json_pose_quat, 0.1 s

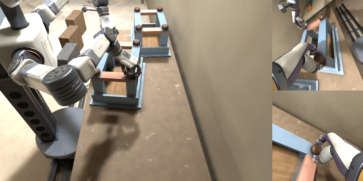R 514 -227 218, 0 1 -100, 90 -43 -1, 39, tips 15 20 124, 24 75 126, 6 74 125, -10 42 56, -22 42 51. L 442 109 219, 1 0 -100, -13 99 0, 39, tips 15 -20 124, 24 -74 125, 6 -75 126, -10 -42 56, -22 -42 51. Camera 380 -898 821, 16 67 -73, 97 -24 -1
{"right": {"position": [0.514, -0.227, 0.218], "rotation": [0.004, -0.847, -0.532, -0.001], "gripper": 0.039, "thumb": [0.015, 0.020, 0.124], "index": [0.024, 0.075, 0.126], "middle": [0.006, 0.074, 0.125], "ring": [-0.010, 0.042, 0.056], "little": [-0.022, 0.042, 0.051]}, "left": {"position": [0.442, 0.109, 0.219], "rotation": [0.005, -0.064, 0.998, 0.001], "gripper": 0.039, "thumb": [0.015, -0.020, 0.124], "index": [0.024, -0.074, 0.125], "middle": [0.006, -0.075, 0.126], "ring": [-0.010, -0.042, 0.056], "little": [-0.022, -0.042, 0.051]}}

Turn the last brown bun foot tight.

{"right": {"position": [0.515, -0.226, 0.218], "rotation": [0.003, -0.945, -0.328, -0.001], "gripper": 0.024, "thumb": [0.016, 0.030, 0.122], "index": [0.023, 0.068, 0.125], "middle": [0.006, 0.069, 0.123], "ring": [-0.010, 0.042, 0.057], "little": [-0.021, 0.041, 0.051]}, "left": {"position": [0.444, 0.109, 0.219], "rotation": [0.001, 0.164, 0.986, 0.001], "gripper": 0.024, "thumb": [0.014, -0.031, 0.122], "index": [0.024, -0.069, 0.124], "middle": [0.006, -0.068, 0.124], "ring": [-0.010, -0.041, 0.057], "little": [-0.021, -0.041, 0.051]}}
